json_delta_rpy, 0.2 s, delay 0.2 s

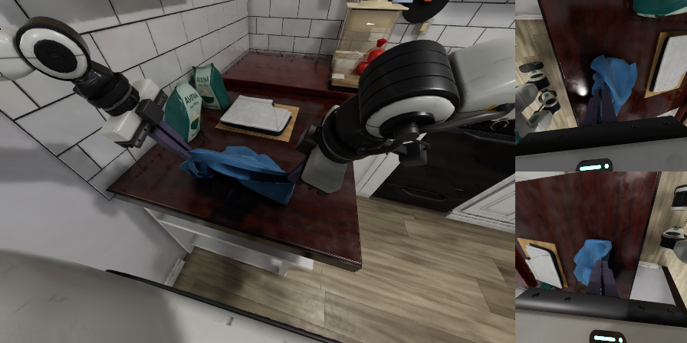R 414 -3 1023, 35 24 -90, -93 20 -31, 3. L 423 281 1022, 30 -24 -92, 95 3 30, 5. Base. Head 14 49. Camera 146 19 1325, 64 16 -75, 25 -97 0

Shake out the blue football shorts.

{"right": {"position": {"x": 1.2, "y": -5.2, "z": 20.7}, "rotation": {"roll": -1.9, "pitch": -2.8, "yaw": 1.7}, "grip": 0.03}, "left": {"position": {"x": 2.8, "y": 0.2, "z": 19.8}, "rotation": {"roll": 0.4, "pitch": -3.2, "yaw": -0.8}}}
